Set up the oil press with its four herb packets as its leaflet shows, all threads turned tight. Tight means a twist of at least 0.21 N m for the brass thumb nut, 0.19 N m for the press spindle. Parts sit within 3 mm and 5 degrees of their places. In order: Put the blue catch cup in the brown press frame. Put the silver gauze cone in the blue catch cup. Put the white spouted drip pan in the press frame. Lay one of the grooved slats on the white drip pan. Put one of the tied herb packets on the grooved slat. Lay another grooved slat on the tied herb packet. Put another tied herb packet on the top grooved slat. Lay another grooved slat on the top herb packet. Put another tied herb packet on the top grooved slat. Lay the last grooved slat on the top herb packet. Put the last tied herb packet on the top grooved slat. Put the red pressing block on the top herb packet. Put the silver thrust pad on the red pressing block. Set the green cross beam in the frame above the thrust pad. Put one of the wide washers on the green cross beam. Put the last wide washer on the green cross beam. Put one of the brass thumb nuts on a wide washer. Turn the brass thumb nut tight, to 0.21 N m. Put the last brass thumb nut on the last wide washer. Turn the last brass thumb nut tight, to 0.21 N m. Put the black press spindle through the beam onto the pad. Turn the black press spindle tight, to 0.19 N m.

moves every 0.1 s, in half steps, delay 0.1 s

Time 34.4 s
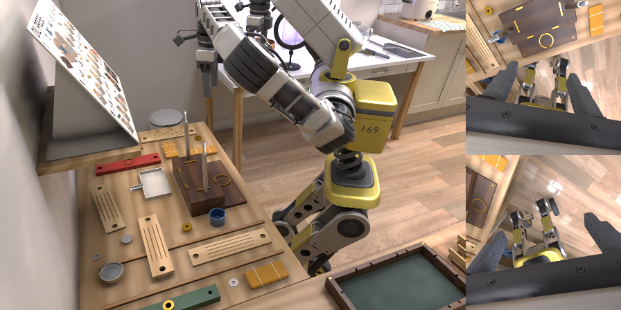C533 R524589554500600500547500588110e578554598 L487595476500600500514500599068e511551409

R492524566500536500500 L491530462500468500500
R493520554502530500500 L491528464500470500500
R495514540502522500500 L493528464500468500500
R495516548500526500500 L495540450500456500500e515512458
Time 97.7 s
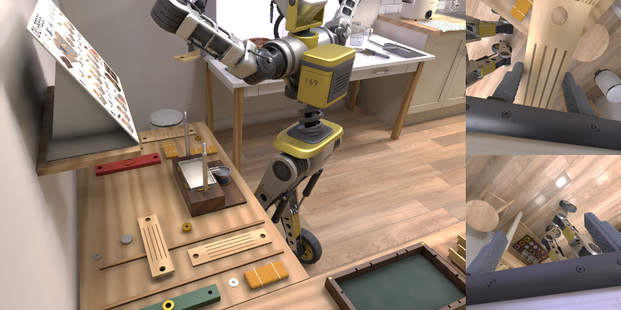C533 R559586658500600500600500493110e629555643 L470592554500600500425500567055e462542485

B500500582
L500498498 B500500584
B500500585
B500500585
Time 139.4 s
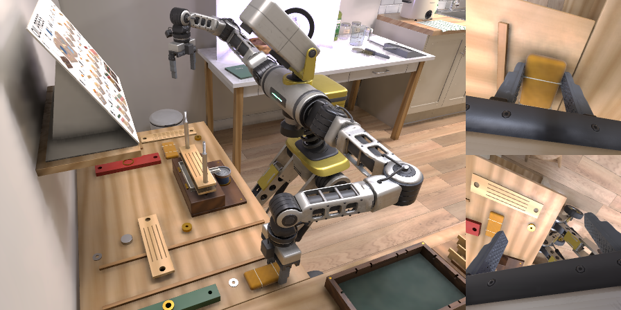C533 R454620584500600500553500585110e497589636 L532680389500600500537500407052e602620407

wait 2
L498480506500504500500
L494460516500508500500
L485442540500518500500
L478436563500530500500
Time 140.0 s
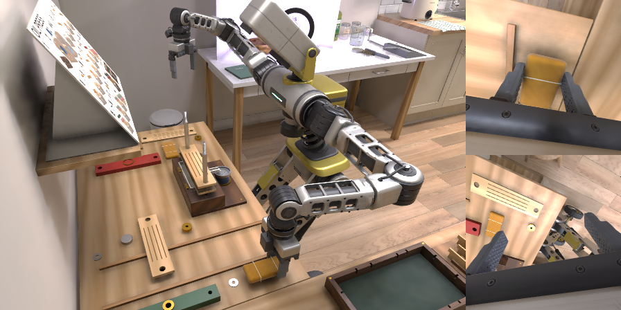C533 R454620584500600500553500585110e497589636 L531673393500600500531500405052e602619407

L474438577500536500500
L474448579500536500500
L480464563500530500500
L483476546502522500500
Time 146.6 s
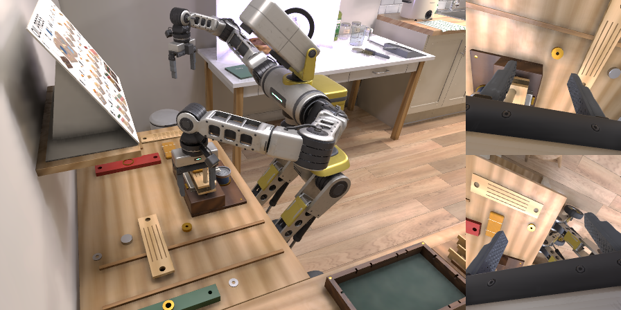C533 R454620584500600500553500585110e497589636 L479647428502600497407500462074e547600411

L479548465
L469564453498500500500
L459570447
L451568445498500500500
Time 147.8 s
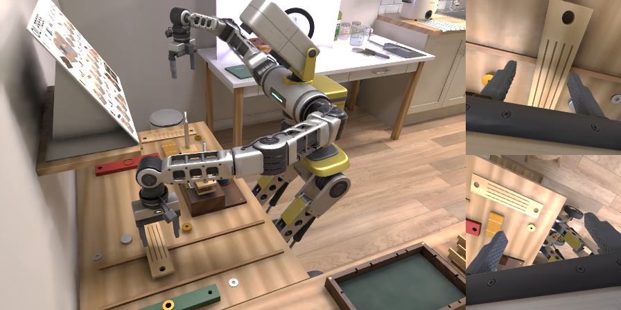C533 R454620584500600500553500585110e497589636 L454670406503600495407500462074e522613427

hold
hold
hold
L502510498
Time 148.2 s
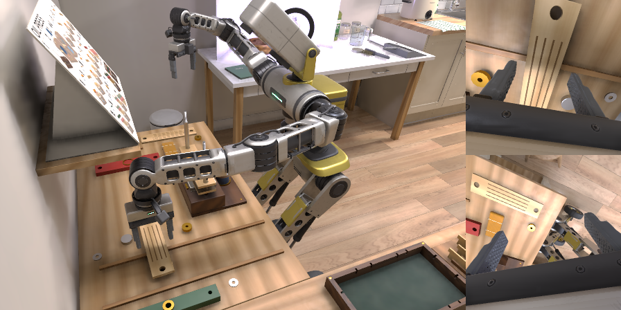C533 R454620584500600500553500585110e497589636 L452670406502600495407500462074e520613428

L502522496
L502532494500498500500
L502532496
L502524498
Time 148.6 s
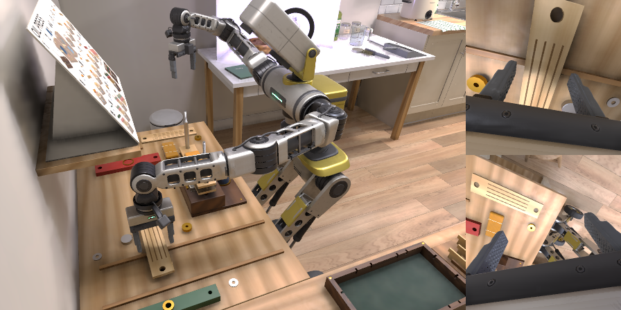C533 R454620584500600500553500585110e497589636 L453675405502600494408500462074e521616428

L500516500
L500508500
hold
hold
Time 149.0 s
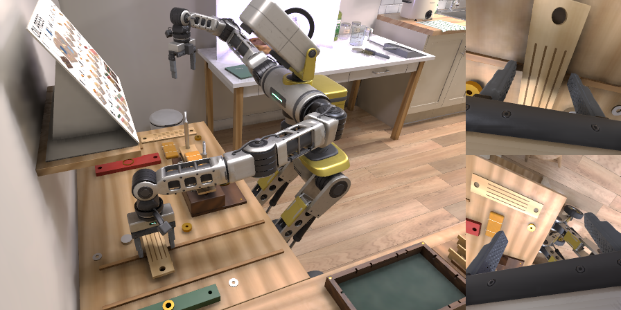C533 R454620584500600500553500585110e497589636 L453678405502600494408500462074e521617428

hold
L500500500500500500472
hold
hold
hold
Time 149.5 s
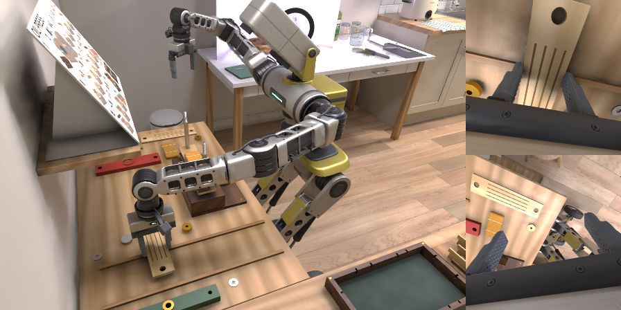C533 R454620584500600500553500585110e497589636 L453678405502600494408500462055e521617428

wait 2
L508484506
L518466514
L535458523
L545464533
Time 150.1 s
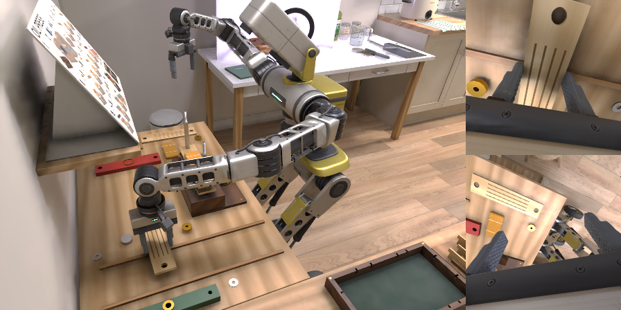C533 R454620584500600500553500585110e497589636 L455675406502600494408500462055e524615424

L543474529502500500500e549474463
L533478523e535478477
L531468529502500500500
L533450541
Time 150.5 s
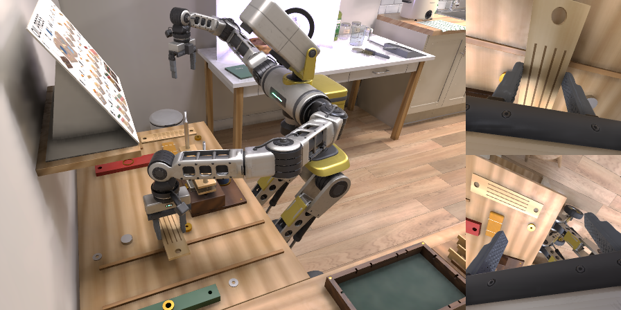C533 R454620584500600500553500585110e497589636 L463669412502600494408499462055e534609416

L529426549
L521412551502500500500
L511406550504502500500
L505410544
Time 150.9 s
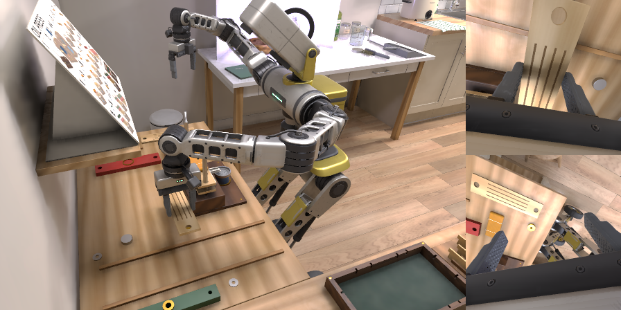C533 R454620584500600500553500585110e497589636 L469652423501600495408499462055e540600415

L501430534
L499450522
L497456520502500500500
L497450522
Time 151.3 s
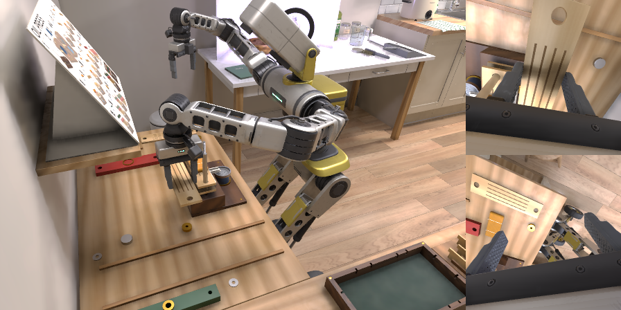C533 R454620584500600500553500585110e497589636 L470638430501600496407500463055e538595417

L497434534502500502500e491464520
L497416548
L504410560502502500500e489446536
L508418566502502500500e495444540
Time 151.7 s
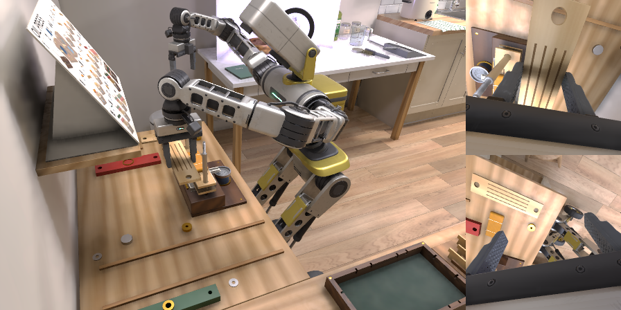C533 R454620584500600500553500585110e497589636 L469622438500600498407500463055e536586423

L512438568e503446536
L516458564502500500500e507458528
L515478552
L513492540502500500500
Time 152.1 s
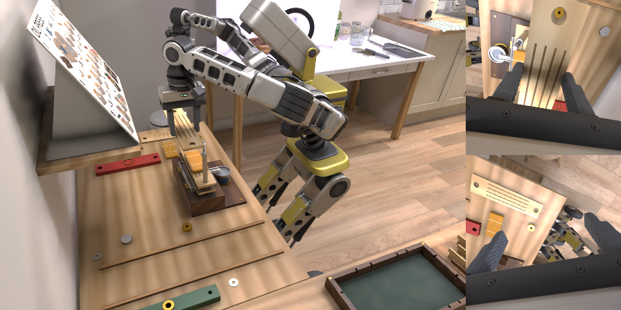C533 R454620584500600500553500585110e497589636 L472610452500600499407500464055e536577430

L517498548
L524504561
L521514553
L513522534502500502500
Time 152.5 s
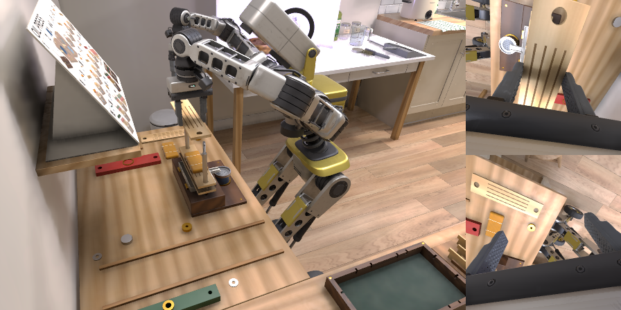C533 R454620584500600500553500585110e497589636 L476610463500600499407500463055e537575430

L504516514
L502506504
hold
L500500500
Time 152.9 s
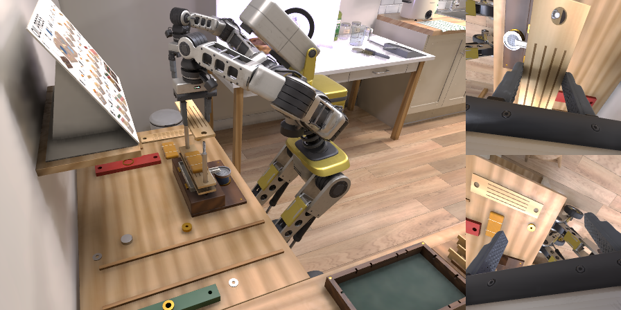C533 R454620584500600500553500585110e497589636 L477613466499600500407499463055e537576429

L498502500
L500512500
L500524498
L500528498500500498500
L500530498
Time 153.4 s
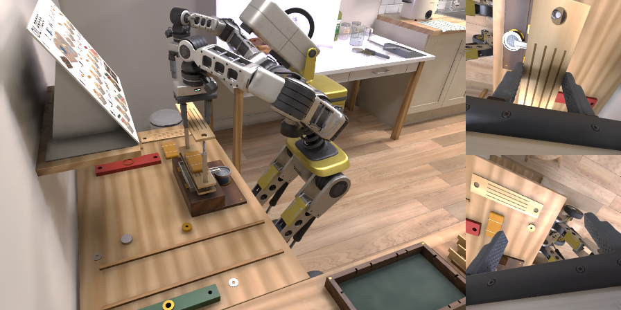C533 R454620584500600500553500585110e497589636 L477616466500600500407500463055e537578428

L500538500
L500546500e502512490
L500542500
L500534500
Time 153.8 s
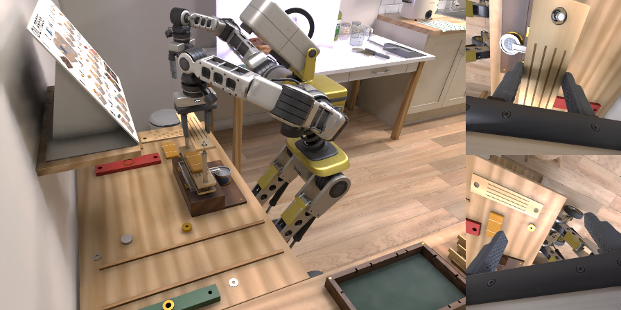C533 R454620584500600500553500585110e497589636 L477625466500600500407500463055e537580426

L500538500
L500548500
L500558500
L500566500
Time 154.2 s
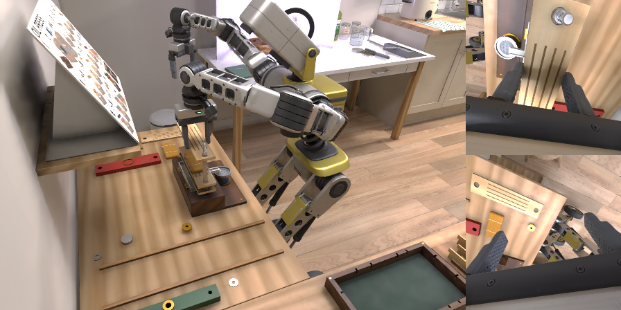C533 R454620584500600500553500585110e497589636 L477634466500600500407500463055e536584424

L500564500
L500554500
L500538500e498508496
L500522500
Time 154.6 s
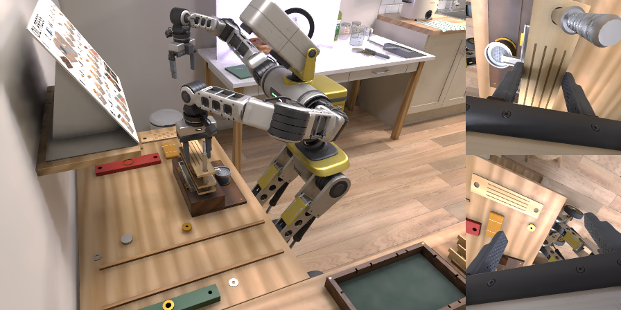C533 R454620584500600500553500585110e497589636 L477647466500600500407500463055e534589423

hold
hold
L500500500
hold
L500500500500500500512
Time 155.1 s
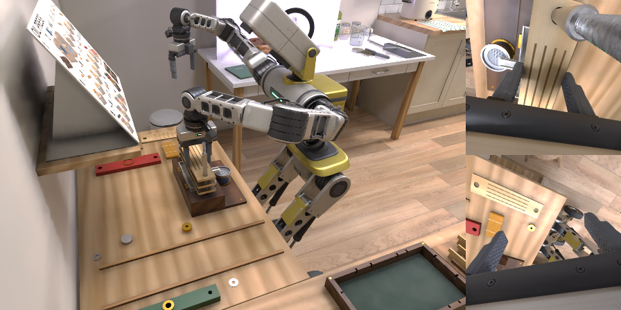C533 R454620584500600500553500585110e497589636 L477649466500600500407500463055e534589423

hold
hold
hold
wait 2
L500486500
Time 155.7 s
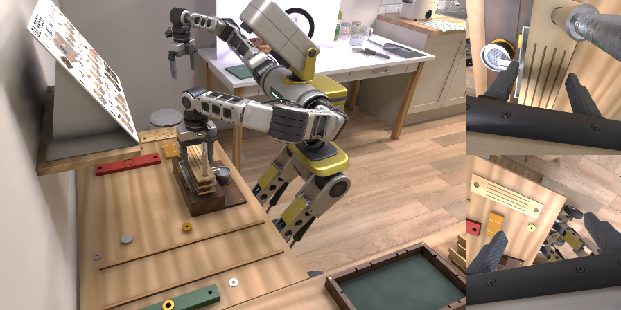C533 R454620584500600500553500585110e497589636 L477649466500600500407500463067e534589423

L502474500
L506466500
R500502498500500500460 L516462500
R496512486500506500500 L538458497
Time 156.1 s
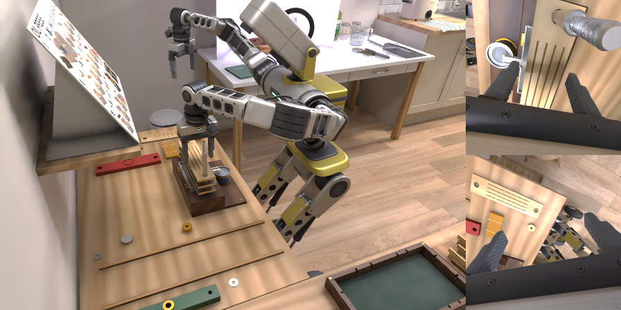C533 R454620584500600500553500585110e497589636 L478643466500600500407500463067e535587423

R493524474500510500500 L556460495
R491528466500512500500 L552470495
R489530464500512500500 L540480495
R489530466500512500500 L542484495
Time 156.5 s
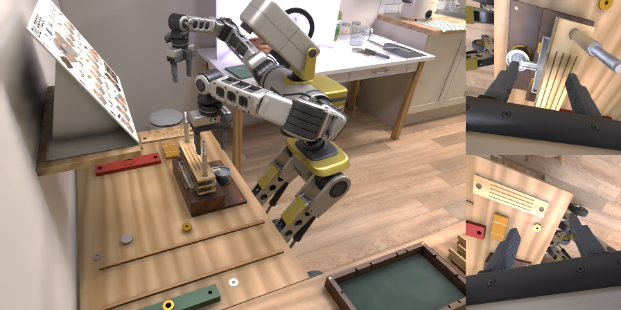C533 R452626577500600501560499580070e493588633 L489636465500600500407500463067e544584419

R489530466500514500500 L552482493
R487540454500520500500 L572478484e559496476
R482552440500524500500 L583478478e573502472
R484550442498522502500 L575482476e567510474
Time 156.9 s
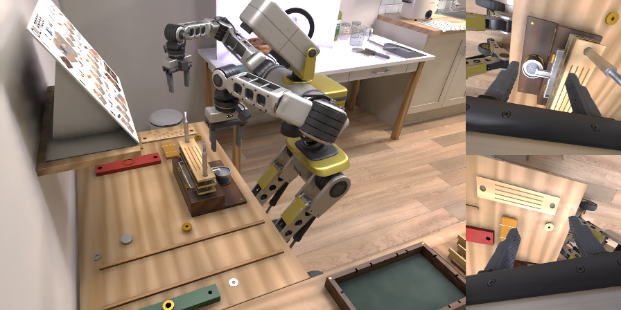C533 R450633569501600501569499573070e490586629 L501632463500600500407500463067e552584415

R487540452498520502500e471504471 L557488476e553514479
R491530464498516500500e475508477 L544492481
R491528468500514500500 L538496481
R487538456500518500500 L553494473
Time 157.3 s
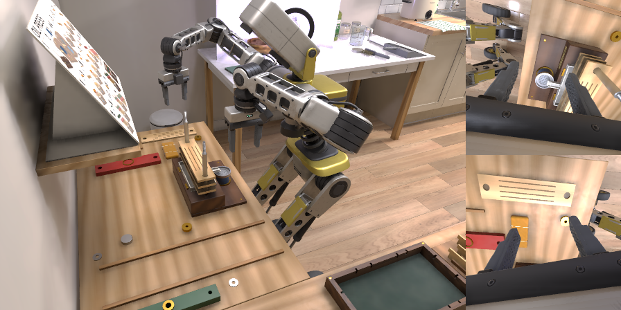C533 R447642558500600500579500561070e483586620 L514629457500600500407500463067e567587410

R485550444500524500500 L573494464
R484554440500524500500 L585496460
R485548448498522502500 L585498462
R489536462498516502500 L565498470
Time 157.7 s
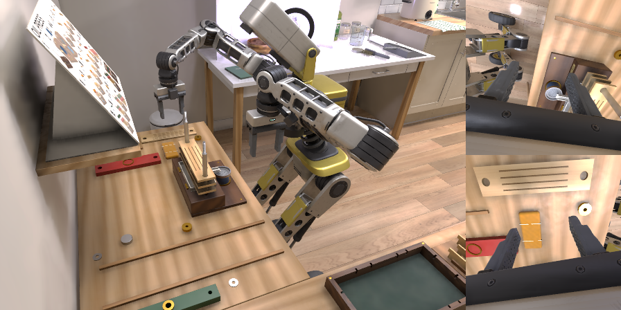C533 R444652548501600501587499549070e477586612 L529628450500600500407500463067e579594406

R493528472500512500500 L544498481
R491536468500512500500 L522500489
R487548462498516500500
R489548470498514500500e485510468
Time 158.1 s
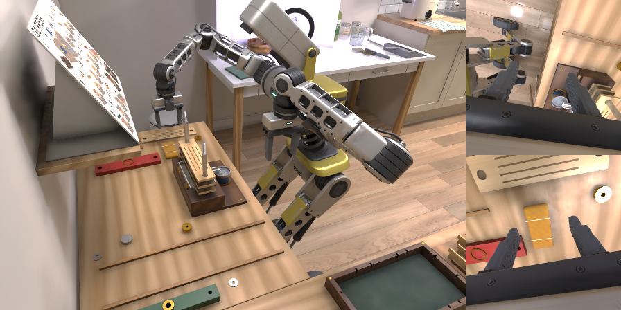C533 R441661539500600500593500537070e472589602 L537628447500600500407500463067e589602405

R494538482500508500500
R498520492
R500508498
hold
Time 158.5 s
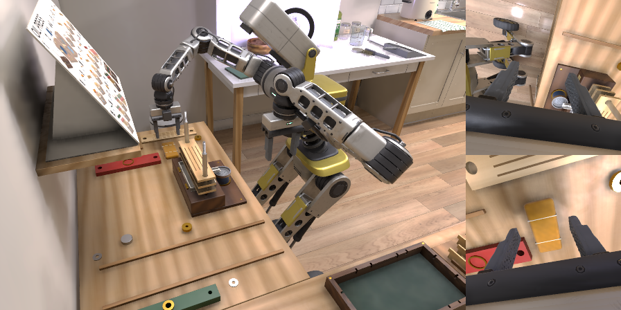C533 R441667537500600500594500534070e471590599 L537628447500600500407500463067e589602405

hold
R498518500
R496536498
R496550498e488530496 L500500500
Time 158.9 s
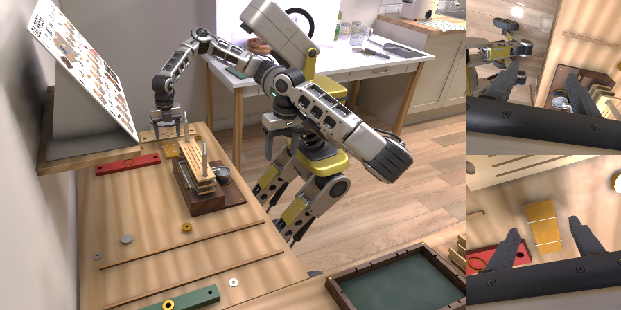C533 R440670537500600500594500534070e470592598 L537628447500600500407500463067e589602405

R498550498500498502500e488536500
R500542500e490532500
R500528500e494518498
R500514500
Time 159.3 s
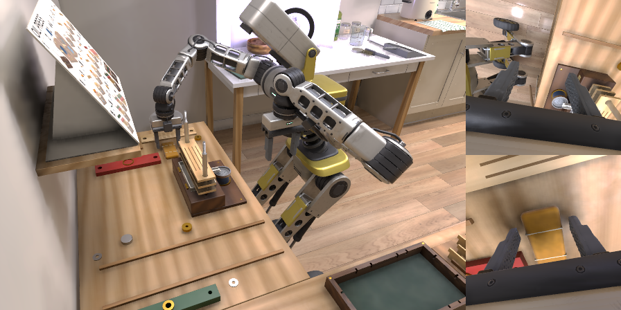C533 R440679536500600500594500535070e468598598 L537628447500600500407500463067e589602405

hold
hold
R500500500500500500478
hold
hold
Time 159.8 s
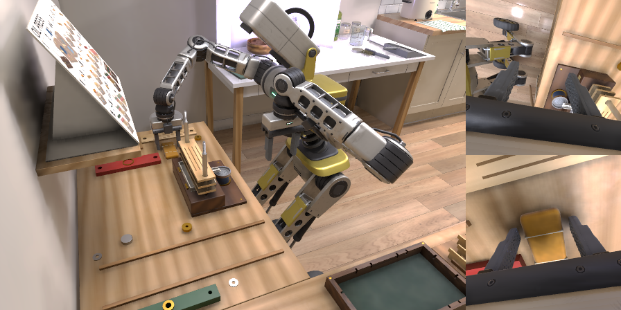C533 R440680536499600500594501535056e467598598 L537628447500600500407500463067e589602405

hold
hold
hold
R508482498
R516462496
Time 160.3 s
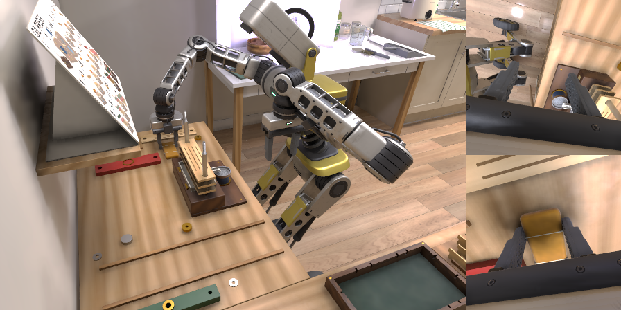C533 R441679536500600500594500535052e468598598 L537628447500600500407500463067e589602405

R530440491
R544426489
R550422487
R548430487500500498500
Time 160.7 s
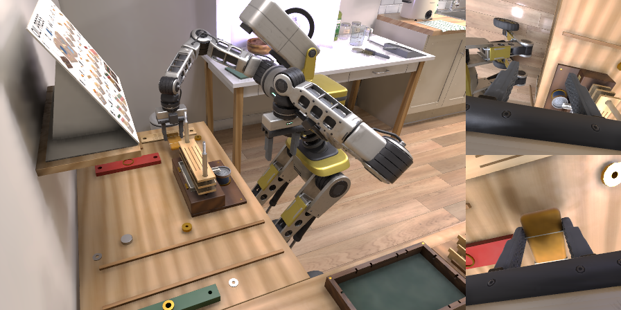C533 R449664534499600500594501535052e471591600 L537628447500600500407500463067e589602405

R536450491
R526464493e512476500
R526466491
R534456487
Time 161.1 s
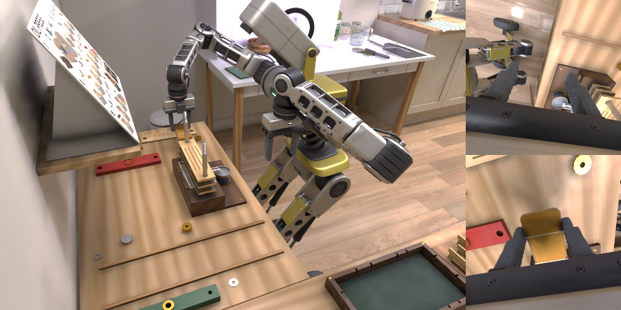C533 R455656532500600500594500535052e473586601 L537628447500600500407500463067e589602405

R545442479
R555432469
R561432456500498500500
R563438446
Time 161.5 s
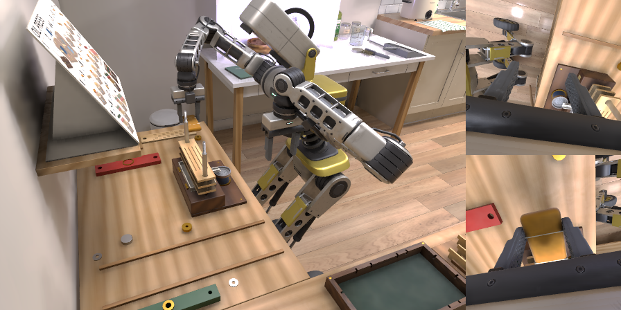C533 R465643527500600500594500535052e476580599 L537628447500600500407500463067e589602405

R556452442e515462448
R548466443e513468446
R533478455e509480456
R521488465
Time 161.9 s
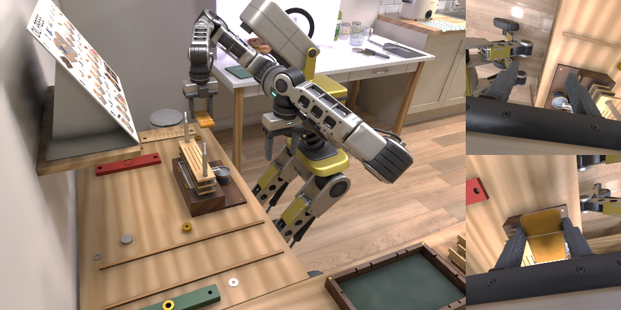C533 R477633514500600500593500536052e479571586 L537628447500600500407500463067e589602405

R521490461
R525488447
R524490425
R516494412
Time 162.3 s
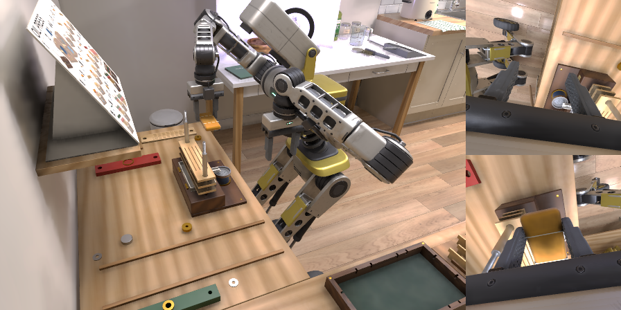C533 R482631505500600500593500536052e480570579 L537628447500600500407500463067e589602405

R498504418
R482510434498498500500e506514438
R477512457
R477512471
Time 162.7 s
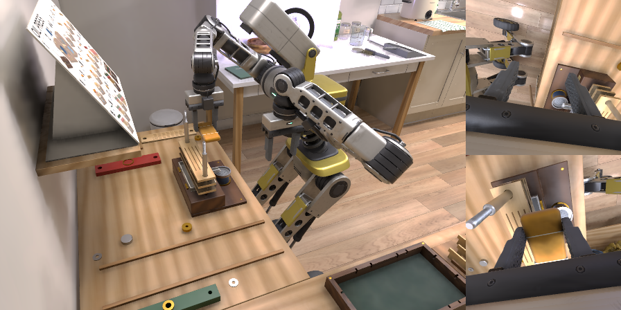C533 R480632488500600500593500536052e482573560 L537628447500600500407500463067e589602405

R467518469
R461526461500500500500
R467530465
R477526477
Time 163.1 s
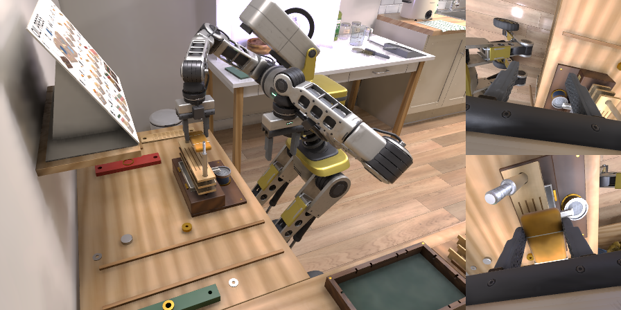C533 R473637481500600500593500536052e481579552 L537628447500600500407500463067e589602405

R488514488
R496506496
hold
hold
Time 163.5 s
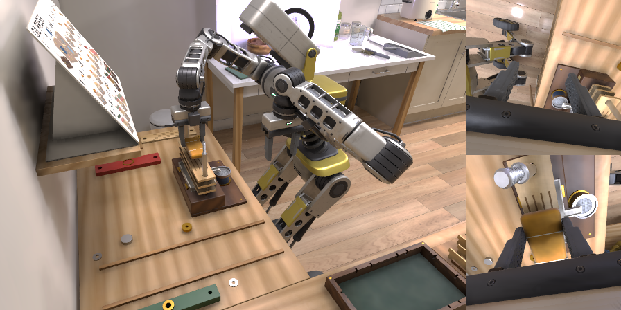C533 R472639479500600500593500536052e481580551 L537628447500600500407500463067e589602405

R500510500500498500500
R502522500
R502530500502498500500
R500528498
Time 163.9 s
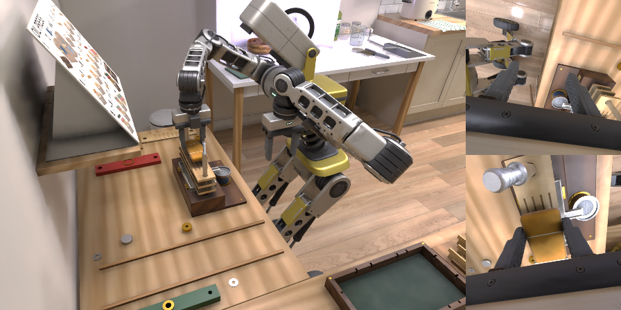C533 R472643479500600500593500537052e480581551 L537628447500600500407500463067e589602405

R500522498
R500514500
hold
hold
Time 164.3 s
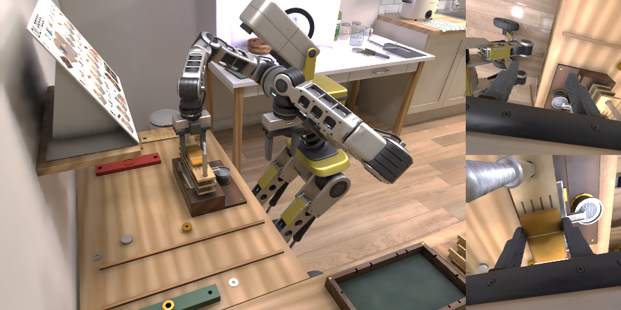C533 R472647479500600501593500538052e479583550 L537628447500600500407500463067e589602405

hold
R500500500500500500511
hold
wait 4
R500484500
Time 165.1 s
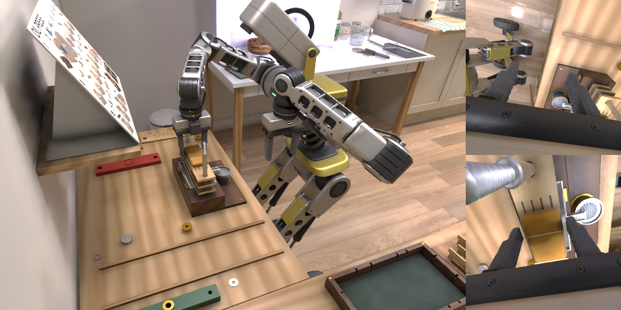C533 R472647479500600501593500538063e479583550 L537628447500600500407500463067e589602405

R500468500
R500462504
R496466510500504500511
R487464530500518500500e503474530
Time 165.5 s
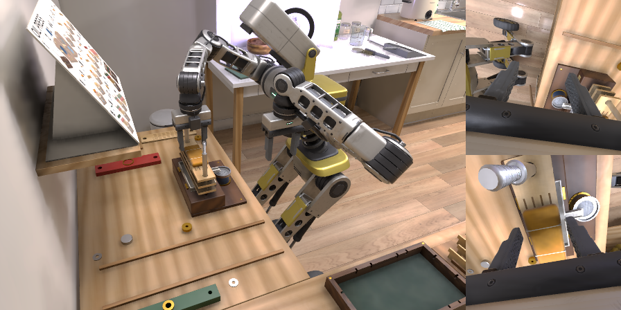C533 R472641480500600501593500537063e480580551 L537628447500600500407500463067e589602405

R481462549500528500500e499468546
R483470548500526500500e497474546
R485484538500520500500
R483490542500524500500
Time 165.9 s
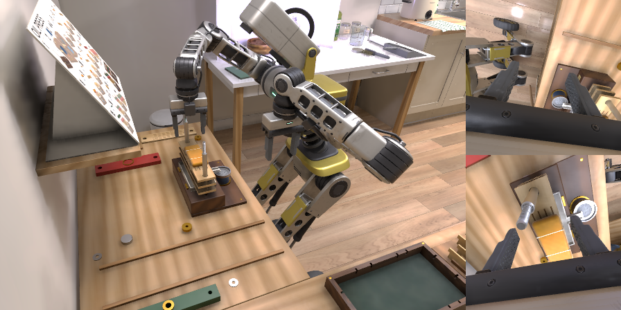C533 R469634488500600500597500523074e480576559 L537628447500600500407500463067e589602405

R479492557500532500500
R474502577500544500500
R470514589500554500500
R472522583500552500500e500492572
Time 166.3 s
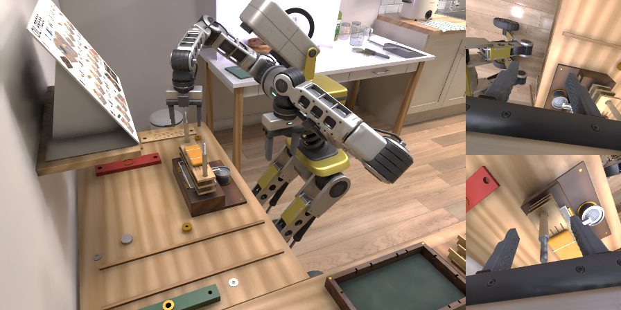C533 R463634502500600500600500493074e478573575 L537628447500600500407500463067e589602405

R478524567500542500500e503494556
R485522546502530500500
R487520536502524500500
R483526548500530500500
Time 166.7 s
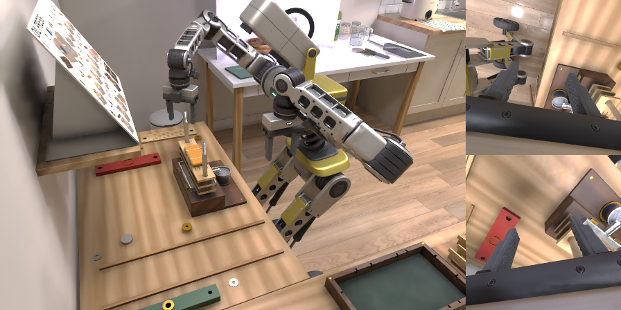C533 R459638514500600500594500467074e479572583 L537628447500600500407500463067e589602405

R478536567500540500500
R474542581500546500500
R470546587500548500500e490542580
R472546587500546500500e488558584
